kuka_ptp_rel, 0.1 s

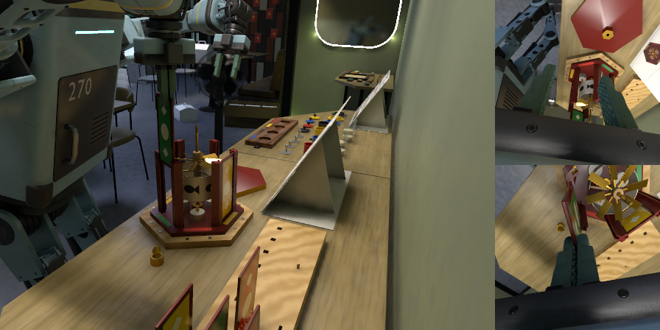R joints 126 30 -93 126 112 -86 -39, 303 -88 317, 0 -2 -100, 73 69 -1, 3. L joints 128 78 -103 110 -57 92 -74, 357 353 320, -13 -40 -91, 95 -32 1, 50. Torso joints 497. Base. Camera 533 -796 468, -7 93 -37, 99 9 4

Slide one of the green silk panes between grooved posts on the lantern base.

R: PTP_REL {A1 -1.90, A2 -0.23, A3 -2.00, A4 0.90, A5 -3.09, A6 1.67, A7 0.85}
R: GRIP(0.2)
L: PTP_REL {A1 -0.10, A2 -0.02, A3 -0.07, A4 -0.01, A5 -0.03, A6 -0.06, A7 -0.04}
